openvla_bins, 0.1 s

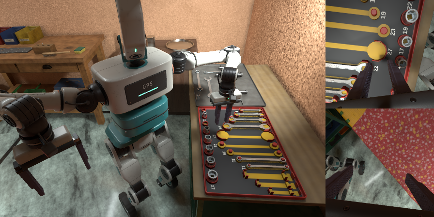R -297 208 613, 6 78 63, -80 41 -44, 128. L 293 61 1002, 6 78 62, -98 16 -10, 38. Base. Camera 787, -5 -78 -63

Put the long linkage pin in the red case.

128 128 128 128 128 128 255 135 115 144 128 119 120 76 128 128 128
